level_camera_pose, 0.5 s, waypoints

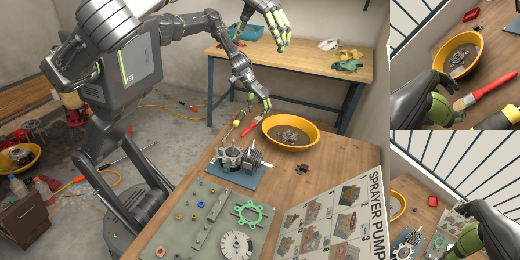R 150 191 609, 0 100 0, 87 0 -49, 96, tips 15 -12 123, 21 106 124, 4 106 125, -13 107 122, -28 104 102. L 264 602 937, 3 100 -3, -82 4 58, 42, tips 15 -19 125, 24 -75 125, 6 -75 125, -10 -40 66, -21 -39 59. Base. Camera 1476, -1 60 80, 100 2 0
R538548402500600500587500451096t500500500i500500500m500500500r500500500l500500500 L566650484503600497418504558042t500500500i500500500m500500500r500500500l500500500 B500500500

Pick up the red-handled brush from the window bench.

R537548402 L567662483503600497417504556042
